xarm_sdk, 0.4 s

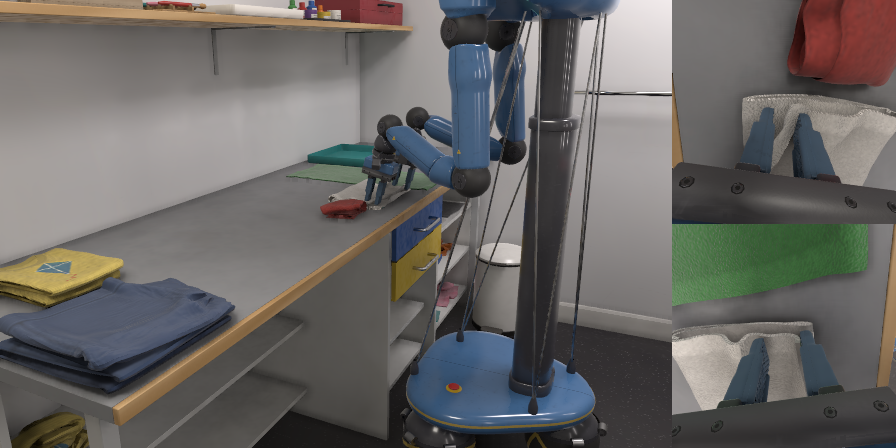R 360 -108 832, 23 0 -97, -97 0 -23, 34. L 368 108 831, 24 0 -97, 97 0 24, 23. Base. Camera -325 1686 1273, 44 -85 -29, -89 -46 -2
right.set_servo_cartesian([360.4, -107.6, 832.3, -166.5, -0.2, -90.0])
right.set_gripper_position(304)
left.set_servo_cartesian([368.4, 107.6, 830.9, 166.3, -0.1, 89.8])
left.set_gripper_position(205)
base.move(0.0, 0.0, 0.0)

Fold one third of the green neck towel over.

right.set_servo_cartesian([329.8, -107.3, 833.8, -166.5, -0.2, -90.0])
left.set_servo_cartesian([334.8, 107.4, 832.5, 166.4, -0.1, 89.8])
left.set_gripper_position(305)
base.move(0.2, 0.0, 0.0)
